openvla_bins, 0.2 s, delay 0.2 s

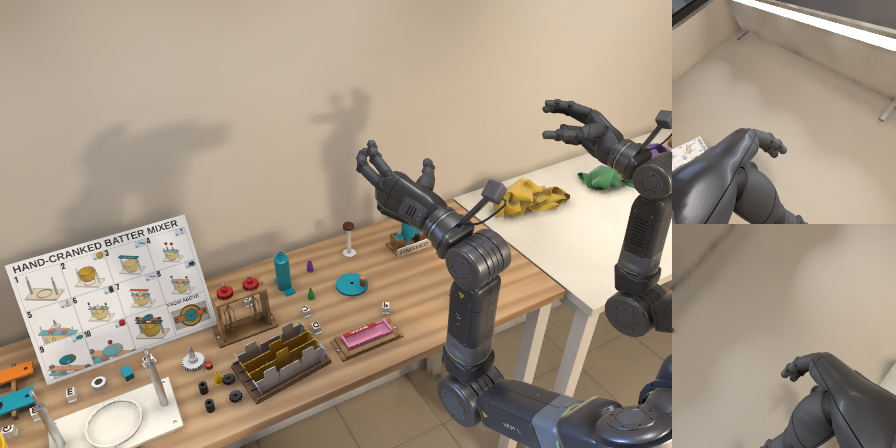R 420 -203 1092, -96 -19 21, 29 -66 69, 89, tips 15 -6 124, 23 96 126, 6 100 125, -10 40 66, -21 39 60. L 102 -109 916, -3 -66 75, 95 20 22, 89, tips 15 6 124, 23 -96 126, 6 -100 125, -10 -40 66, -21 -39 60. Base. Camera 1059, -4 -81 -58

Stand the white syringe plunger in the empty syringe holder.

117 148 152 121 142 104 154 128 133 128 128 128 128 128 125 128 128 128 128 128 128 128 137 162 143 103 129 120 176 128 127 128 128 130 128 128 128 128 128 128 128 128 128 128 128 128 128
